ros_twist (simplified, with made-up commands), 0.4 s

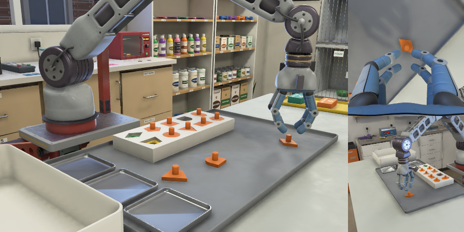R 938 232 63, 0 0 -100, 83 56 0, 22, tips 19 -19 146, 18 19 146, -18 19 146, -18 -19 147. Base. Camera 1270 -583 318, -64 72 -27, 74 67 1

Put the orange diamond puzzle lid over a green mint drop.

twist: {linear: {x: 0.003, y: 0.004, z: -0.013}, angular: {x: 0.00, y: 0.00, z: 0.00}}
gripper: {position: 0.022}
thumb: {thumb_x: 0.000, thumb_y: 0.000, thumb_z: 0.000}
index: {index_x: 0.000, index_y: 0.000, index_z: 0.000}
middle: {middle_x: 0.000, middle_y: 0.000, middle_z: 0.000}
ring: {ring_x: 0.000, ring_y: 0.000, ring_z: 0.000}
cmd_vel: {linear: {x: 0.000, y: 0.000}, angular: {z: 0.000}}
